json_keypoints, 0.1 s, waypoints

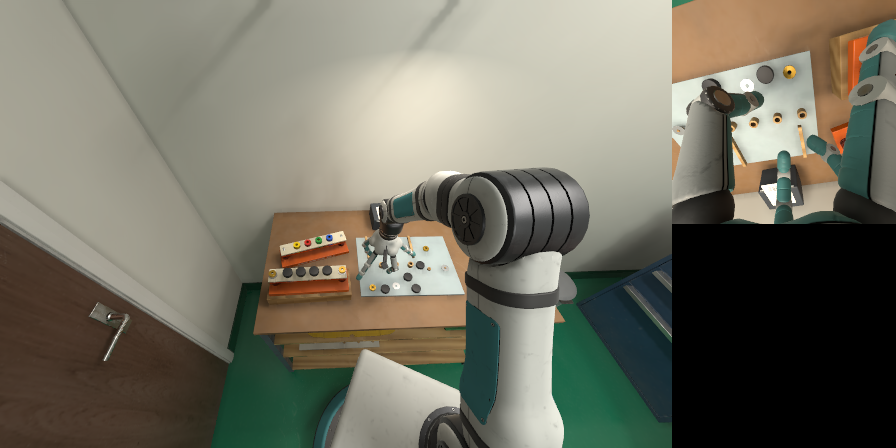R 506 247 998, 0 0 -100, 67 74 0, 68, tips 0 -50 147, 112 -36 130, 22 31 140, -22 31 140, -110 -36 132. Base. Camera 13 219 1738, 60 25 -76, 39 -92 0
{"arm": {"points": [505.4, 247.1, 1118.4, 476.0, 214.7, 998.3, 535.4, 279.8, 998.5], "thumb": [0.0, -50.4, 146.6], "index": [112.3, -36.5, 129.8], "middle": [22.0, 30.6, 140.2], "ring": [-22.4, 30.8, 140.4], "little": [-110.2, -35.8, 131.7]}, "base": [0.0, 0.0, 0.000]}

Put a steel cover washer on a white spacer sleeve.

{"arm": {"points": [502.2, 202.6, 1082.7, 476.4, 176.4, 962.9, 527.5, 227.8, 962.6], "thumb": [0.0, -39.9, 141.5], "index": [112.7, -36.2, 129.3], "middle": [18.5, 25.6, 132.8], "ring": [-18.0, 25.4, 132.4], "little": [-113.8, -36.9, 127.9]}, "base": [0.2, -0.1, 0.000]}
